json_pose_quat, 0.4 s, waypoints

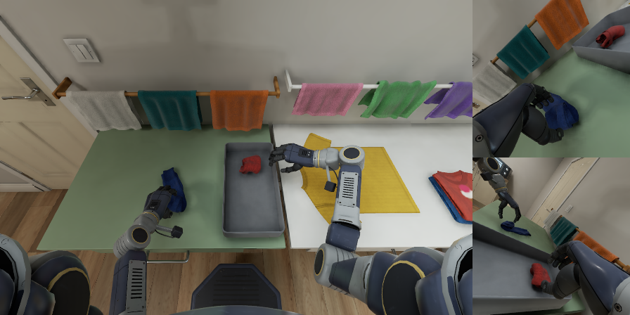R 486 -155 953, 17 44 -88, 33 82 47, 37, tips 15 21 124, 21 73 125, 4 73 125, -13 73 122, -28 76 109. L 378 243 861, 29 -1 -96, -95 5 -29, 58, tips 15 -11 124, 21 -83 125, 4 -83 126, -13 -84 122, -28 -87 110. Base. Head 0 55. Camera 104 -1 1559, 57 0 -82, 0 -100 0
{"right": {"position": [0.486, -0.155, 0.953], "rotation": [0.044, 0.182, 0.953, 0.238], "gripper": 0.037, "thumb": [0.015, 0.021, 0.124], "index": [0.021, 0.073, 0.125], "middle": [0.004, 0.073, 0.125], "ring": [-0.013, 0.073, 0.122], "little": [-0.028, 0.076, 0.109]}, "left": {"position": [0.378, 0.243, 0.861], "rotation": [0.103, -0.681, 0.717, -0.107], "gripper": 0.058, "thumb": [0.015, -0.011, 0.124], "index": [0.021, -0.083, 0.125], "middle": [0.004, -0.083, 0.126], "ring": [-0.013, -0.084, 0.122], "little": [-0.028, -0.087, 0.110]}, "base": [0.000, 0.000, 0.000], "head": [0.000, 0.961]}

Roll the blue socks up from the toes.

{"right": {"position": [0.486, -0.154, 0.953], "index": [0.021, 0.072, 0.125], "little": [-0.028, 0.075, 0.109]}, "left": {"position": [0.371, 0.245, 0.838], "rotation": [0.179, -0.667, 0.699, -0.186], "gripper": 0.060, "thumb": [0.015, -0.009, 0.124], "index": [0.021, -0.084, 0.125], "middle": [0.004, -0.084, 0.126], "ring": [-0.013, -0.085, 0.122]}}
